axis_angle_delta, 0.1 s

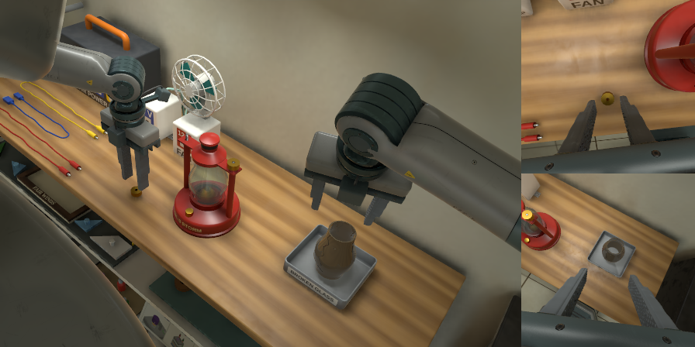R 536 -44 292, 36 15 -92, 38 -92 0, 72. L 499 433 53, 0 0 -100, 5 -100 0, 41. Camera 44 -220 793, 61 42 -67, 64 -76 11

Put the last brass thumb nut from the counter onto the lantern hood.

right position: 0.0 0.0 0.0
left position: 0.0 0.0 -1.8; rotation: -0.05 -0.04 1.00 0.7
